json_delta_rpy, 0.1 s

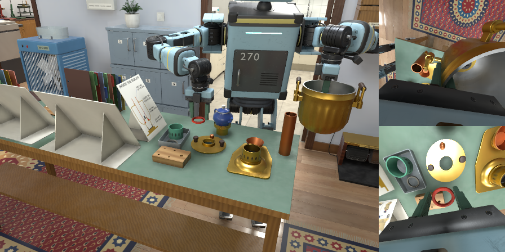R 464 -273 970, -1 1 -100, 22 98 1, 54. L 552 179 1112, 1 0 -100, 98 -21 1, 5. Base. Camera 1569 -187 1458, -89 -10 -44, -12 99 0

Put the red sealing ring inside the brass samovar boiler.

{"right": {"grip": 0.44}, "left": {"grip": 0.00}, "base": {"forward": -1.1, "left": 0.6, "turn_left": -0.1}}
